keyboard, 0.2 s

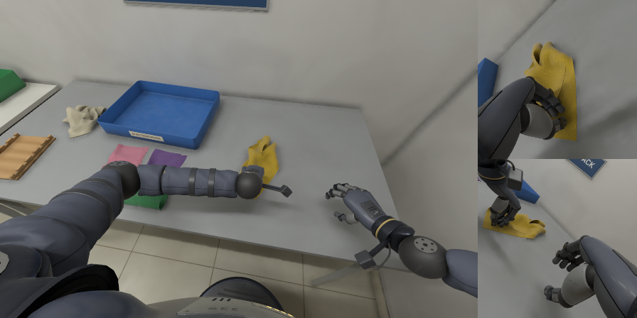R 283 535 243, -13 91 40, -27 -42 86, 40, tips 15 20 124, 21 74 126, 4 74 125, -13 75 122, -28 77 110. L 63 626 359, 1 100 3, -23 3 -97, 6, tips 14 -36 124, 21 -57 125, 4 -58 126, -13 -58 122, -28 -60 109. Base. Head 10 52. Camera 642, 0 79 61, 100 0 0

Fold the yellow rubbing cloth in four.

L> s7
